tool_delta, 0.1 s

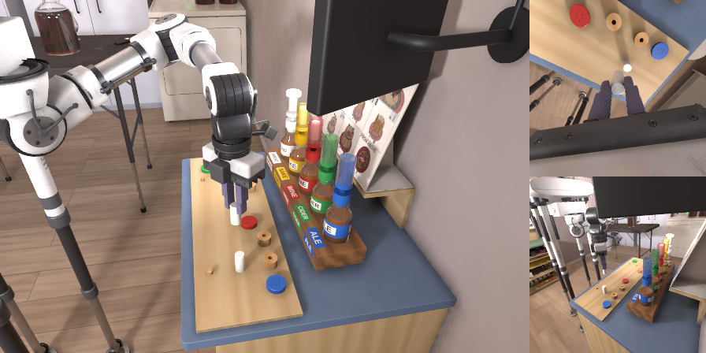R -53 442 562, 1 100 0, 79 -1 -61, 20. Base. Camera 606, 0 56 83, 100 -1 0

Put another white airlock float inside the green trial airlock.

R536513467500500499497 B500500500
